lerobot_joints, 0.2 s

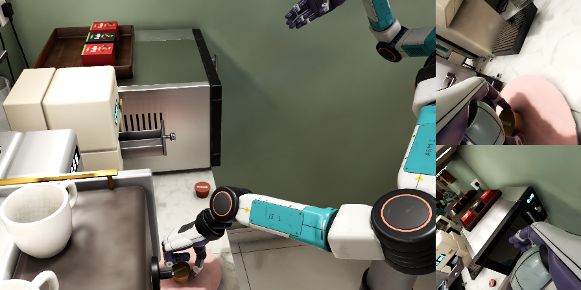R joints 54 40 -22 129 -106 81 -71, 448 -48 429, -2 94 -35, 93 -12 -36, 93, tips 15 -10 122, 21 103 119, 4 105 123, -13 105 119, -28 101 98. L joints -34 71 16 98 36 -47 35, 380 605 28, -8 25 -97, -95 -32 0, 21, tips 15 -18 122, 15 -74 123, 7 -33 73, -8 -29 67, -17 -31 58. Torso joints 532. Camera -16 1026 749, 48 -67 -56, -81 -59 1
{"right_j1.pos": 54.1, "right_j2.pos": 40.3, "right_j3.pos": -21.7, "right_j4.pos": 128.9, "right_j5.pos": -106.5, "right_j6.pos": 80.8, "right_j7.pos": -71.0, "right_grip.pos": 100, "right_thumb_x.pos": 14.8, "right_thumb_y.pos": -9.7, "right_thumb_z.pos": 122.0, "right_index_x.pos": 21.3, "right_index_y.pos": 103.4, "right_index_z.pos": 119.1, "right_middle_x.pos": 3.9, "right_middle_y.pos": 105.1, "right_middle_z.pos": 122.9, "right_ring_x.pos": -12.6, "right_ring_y.pos": 105.4, "right_ring_z.pos": 119.5, "right_little_x.pos": -28.4, "right_little_y.pos": 101.5, "right_little_z.pos": 98.4, "left_j1.pos": -34.2, "left_j2.pos": 71.5, "left_j3.pos": 16.2, "left_j4.pos": 98.4, "left_j5.pos": 36.1, "left_j6.pos": -46.6, "left_j7.pos": 35.5, "left_grip.pos": 22, "left_thumb_x.pos": 14.6, "left_thumb_y.pos": -17.9, "left_thumb_z.pos": 122.3, "left_index_x.pos": 15.4, "left_index_y.pos": -73.9, "left_index_z.pos": 123.1, "left_middle_x.pos": 6.9, "left_middle_y.pos": -33.0, "left_middle_z.pos": 73.1, "left_ring_x.pos": -8.2, "left_ring_y.pos": -29.1, "left_ring_z.pos": 66.8, "left_little_x.pos": -17.4, "left_little_y.pos": -30.8, "left_little_z.pos": 58.2, "t1.pos": 531.7}

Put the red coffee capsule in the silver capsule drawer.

{"right_j1.pos": 54.1, "right_j2.pos": 40.4, "right_j3.pos": -21.7, "right_j4.pos": 128.8, "right_j5.pos": -106.4, "right_j6.pos": 80.8, "right_j7.pos": -71.0, "right_grip.pos": 100, "right_thumb_x.pos": 14.8, "right_thumb_y.pos": -9.7, "right_thumb_z.pos": 122.0, "right_index_x.pos": 21.3, "right_index_y.pos": 103.4, "right_index_z.pos": 119.1, "right_middle_x.pos": 3.9, "right_middle_y.pos": 105.1, "right_middle_z.pos": 122.9, "right_ring_x.pos": -12.6, "right_ring_y.pos": 105.3, "right_ring_z.pos": 119.5, "right_little_x.pos": -28.4, "right_little_y.pos": 101.5, "right_little_z.pos": 98.4, "left_j1.pos": -33.8, "left_j2.pos": 71.6, "left_j3.pos": 15.8, "left_j4.pos": 98.3, "left_j5.pos": 36.0, "left_j6.pos": -46.6, "left_j7.pos": 35.6, "left_grip.pos": 33, "left_thumb_x.pos": 15.6, "left_thumb_y.pos": -10.9, "left_thumb_z.pos": 122.3, "left_index_x.pos": 15.4, "left_index_y.pos": -82.9, "left_index_z.pos": 123.1, "left_middle_x.pos": 6.9, "left_middle_y.pos": -33.0, "left_middle_z.pos": 78.1, "left_ring_x.pos": -8.2, "left_ring_y.pos": -29.1, "left_ring_z.pos": 69.8, "left_little_x.pos": -17.4, "left_little_y.pos": -31.8, "left_little_z.pos": 62.2, "t1.pos": 531.7}
